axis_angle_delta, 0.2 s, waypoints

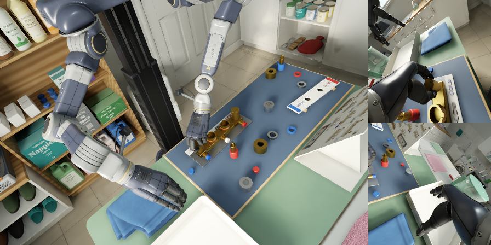R 542 -338 190, 0 0 -100, 82 57 0, 96, tips 15 -12 123, 21 106 124, 4 106 125, -13 107 122, -28 104 102. L 413 -107 80, 0 1 -100, -35 94 0, 27, tips 16 -26 124, 25 -67 125, 6 -68 125, -10 -42 56, -22 -41 51. Base. Camera 894 -388 780, -62 33 -71, 64 74 -22

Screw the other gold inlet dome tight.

right position: 0.0 0.0 0.0; thumb: 0.0 0.0 0.0
left position: 0.2 0.0 0.0; rotation: 0.01 0.01 -1.00 4.5; gripper: 1.3; thumb: 0.1 -3.5 -1.4; index: -0.3 1.6 -0.5; middle: -0.1 1.8 -0.8; ring: 0.0 0.0 0.1; little: 0.0 0.0 0.0
base: 0.0 0.0 0.0
